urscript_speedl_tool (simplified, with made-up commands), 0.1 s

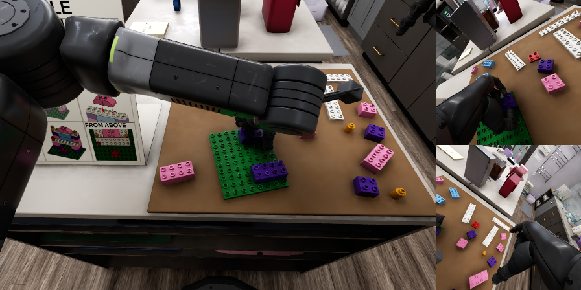R 299 163 302, 0 100 0, 3 0 100, 72, tips 15 -12 123, 15 105 124, 7 44 74, -10 40 66, -22 39 60. L 92 365 303, 7 100 2, 22 1 -98, 18, tips 17 -24 106, 18 -69 107, 6 -45 62, -10 -43 56, -22 -42 51. Base. Head 2 42. Camera 386, -1 80 60, 100 1 0

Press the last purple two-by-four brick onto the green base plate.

right: speedl(in_tool([0.000, 0.000, 0.000, 0.00, 0.00, 0.00]), a=5)
right: rq_move(64)
right: set_thumb([0.000, 0.000, 0.000])
right: set_index([0.000, 0.000, 0.000])
right: set_middle([0.000, 0.000, 0.000])
right: set_ring([0.000, 0.000, 0.000])
right: set_little([0.000, 0.000, 0.000])
left: speedl(in_tool([0.000, 0.000, 0.000, 0.00, 0.00, 0.00]), a=5)
left: rq_move(198)
left: set_thumb([0.000, 0.000, 0.000])
left: set_index([0.000, 0.000, 0.000])
left: set_middle([0.000, 0.000, 0.000])
left: set_ring([0.000, 0.000, 0.000])
left: set_little([0.000, 0.000, 0.000])
set_base([0.000, 0.000, 0.00])
set_head([0.00, 0.00])
